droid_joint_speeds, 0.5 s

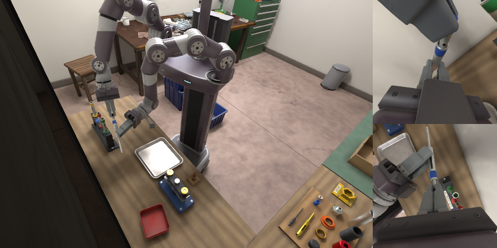R joints -2 39 9 104 46 23 81, 499 -111 999, 17 29 -94, 86 -50 0, 6. L joints -41 65 25 90 43 -79 -72, 535 -30 951, 98 2 -20, -18 -32 -93, 16. Torso joints 809. Base. Camera 884 521 1625, -62 -36 -70, -57 81 9

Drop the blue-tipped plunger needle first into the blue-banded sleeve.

[-0.05, 0.05, -0.01, -0.04, -0.01, -0.01, 0.06, 1.00, 0.00, 0.00, 0.00, 0.00, 0.00, 0.00, 0.00, 1.00, 0.000, 0.000, 0.000, 0.000]
